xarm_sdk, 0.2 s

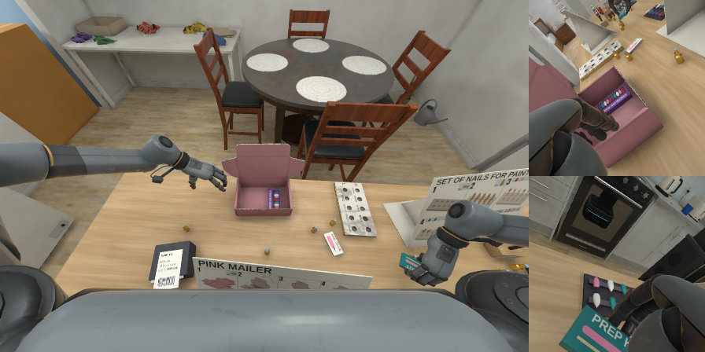R 209 -496 93, 1 0 -100, -84 54 -1, 43, tips 17 14 124, 26 73 125, 6 74 124, -15 74 121. L 491 219 135, 0 -1 -100, 0 100 -1, 96, tips 17 12 122, 29 -106 124, 6 -107 125, -18 -107 121. Base. Head 0 54. Camera 123 0 723, 58 0 -81, 0 -100 0
right.set_servo_cartesian([208.8, -496.1, 93.5, -179.5, 0.1, -123.0])
right.set_gripper_position(381)
right.move_thumb(16.6, 14.3, 123.5)
right.move_index(25.9, 73.5, 125.1)
right.move_middle(5.6, 74.1, 124.4)
right.move_ring(-15.0, 74.0, 120.6)
left.set_servo_cartesian([491.4, 219.1, 135.0, -179.6, -0.2, -180.0])
left.set_gripper_position(850)
left.move_thumb(17.3, 12.3, 121.6)
left.move_index(29.0, -105.8, 123.5)
left.move_middle(5.6, -107.2, 124.8)
left.move_ring(-18.0, -107.2, 121.3)
base.move(0.0, 0.0, 0.0)
head.move(0.0, 54.5)

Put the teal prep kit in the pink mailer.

right.set_servo_cartesian([241.7, -470.0, 105.4, -180.2, 0.2, -127.5])
right.set_gripper_position(251)
right.move_thumb(17.8, 31.7, 120.8)
right.move_index(25.0, 62.4, 123.1)
right.move_middle(5.6, 69.6, 123.4)
right.move_ring(-15.1, 71.8, 120.1)
left.set_servo_cartesian([491.2, 219.3, 135.0, -179.6, -0.1, -180.0])
left.move_thumb(17.4, 12.1, 121.7)
left.move_index(29.0, -106.1, 123.6)
left.move_middle(5.6, -107.5, 124.2)
left.move_ring(-17.9, -107.4, 121.3)
head.move(0.0, 54.4)
